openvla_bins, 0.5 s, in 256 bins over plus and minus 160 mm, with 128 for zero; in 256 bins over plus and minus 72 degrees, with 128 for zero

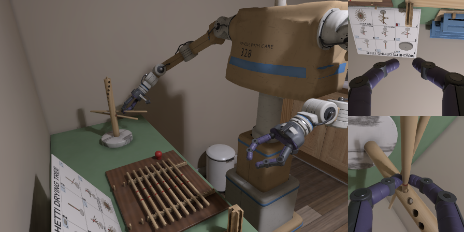R -280 -29 1281, -64 76 -9, -17 -25 -95, 4, tips 0 -12 146, 0 9 146. L 224 121 627, -81 57 -11, 41 44 -80, 18, tips 0 17 146, 0 -17 146. Base. Camera 654, -5 -92 -39

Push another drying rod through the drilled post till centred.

119 128 129 128 128 127 0 128 128 128 128 128 128 128 128 128 128 128 128 37 128 128 128 128 128 128 128 128 128
